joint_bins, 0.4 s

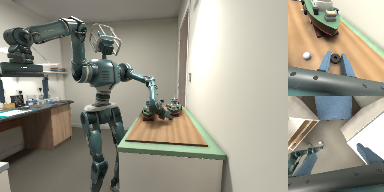R joints 138 15 123 86 32 61 109, 356 -580 264, 0 0 -100, 0 -100 0, 110. L joints 76 2 -122 53 -121 102 141, 546 210 33, 15 85 -50, 98 -18 -1, 27. Torso joints 465. Base. Camera 995 -687 330, -61 78 -13, 79 62 0

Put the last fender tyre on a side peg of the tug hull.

128 128 128 127 128 128 128 255 145 161 150 161 169 139 74 1 128 128 128 128
